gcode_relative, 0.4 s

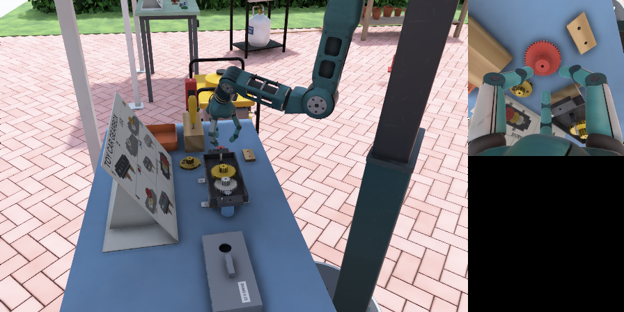R 424 4 86, -1 1 -100, -87 49 1, 51, tips 0 -33 152, 29 17 152, -29 17 152. Base. Camera -162 962 727, 41 -74 -54, -87 -50 1

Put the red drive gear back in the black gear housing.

G91 G1 X5.1 Y-8.7 Z-14.0 A0.2 B-0.2 C-1.8 S51.0
